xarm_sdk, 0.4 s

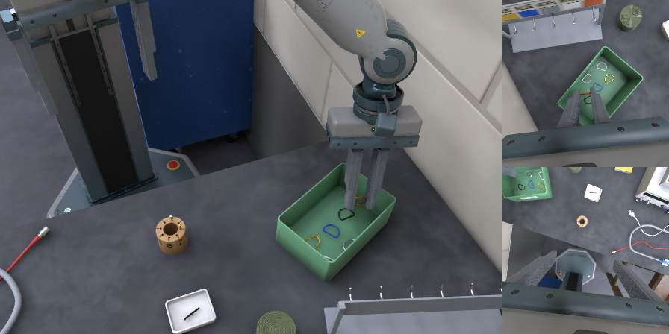R 518 -64 1206, 0 0 -100, 0 -100 0, 128. L 743 249 990, 21 -11 -97, -47 -88 0, 22. Camera 1041 -147 1623, -55 34 -77, 51 86 1
right.set_servo_cartesian([518.4, -64.2, 1205.9, -180.0, 0.1, -0.1])
right.set_gripper_position(850)
left.set_servo_cartesian([742.7, 249.1, 989.6, -180.0, -13.9, -28.3])
left.set_gripper_position(143)

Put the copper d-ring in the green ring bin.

right.set_servo_cartesian([518.8, -64.1, 1205.8, -180.0, 0.0, -0.1])
left.set_servo_cartesian([735.6, 256.3, 928.0, -179.9, -12.7, -28.3])
left.set_gripper_position(0)
